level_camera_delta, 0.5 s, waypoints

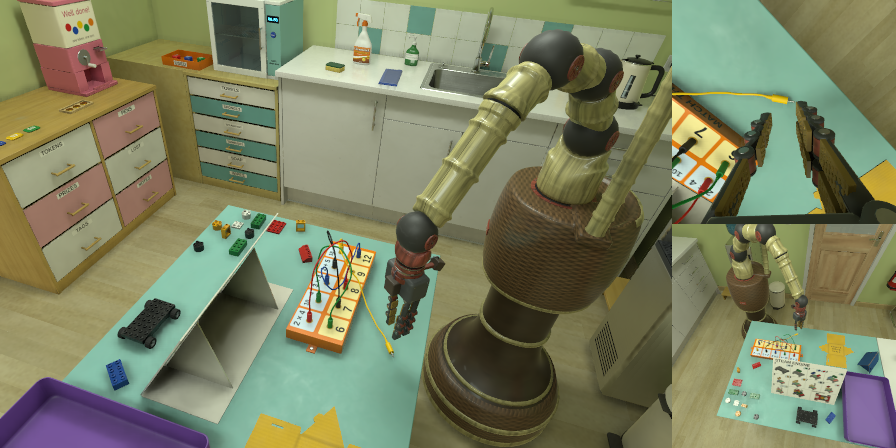R 190 775 649, 0 100 0, 49 0 -87, 30. Base. Camera 887, 4 60 80, 100 -6 0

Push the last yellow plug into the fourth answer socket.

R500500500500382500500 B500500500
